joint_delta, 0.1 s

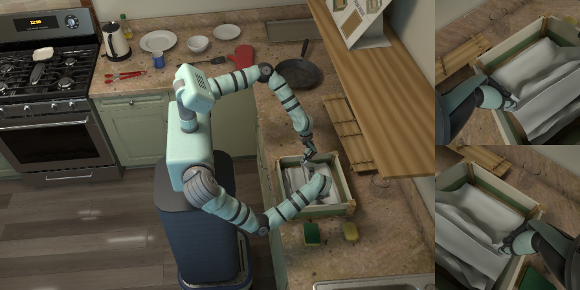R joints 37 12 -16 82 70 -117 76, 494 -96 1017, -43 30 -85, 89 0 -45, 0, tips 13 35 106, 18 42 105, 4 39 106. L joints 91 41 -115 83 114 -38 71, 494 102 1018, -43 -30 -85, -89 1 45, 0, tips 14 -36 106, 18 -44 106, 4 -38 106. Torso joints 425. Base. Camera 116 -965 2421, -2 65 -76, 100 -5 -7

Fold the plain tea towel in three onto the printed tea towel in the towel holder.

R485498487516502480512500t503528487i498481491m500491495 L503491484514485499522500t501471486i498520491m500508495
